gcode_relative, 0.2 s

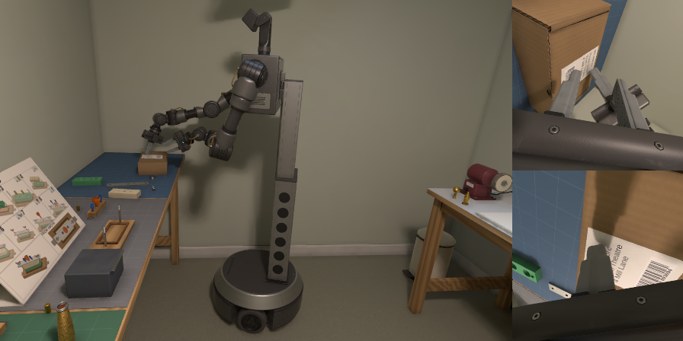R 706 5 97, 28 31 -91, -62 -66 -42, 0. L 560 51 148, 89 6 -44, 43 17 89, 40. Base. Camera -148 1689 596, 11 -95 -31, -99 -14 6

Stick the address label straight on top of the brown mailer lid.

T1 G91 G1 X-9.7 Y2.4 Z-7.2
T2 G91 G1 X-10.2 Y26.9 Z11.3 A0.0 B-0.1 C0.2 S42.3
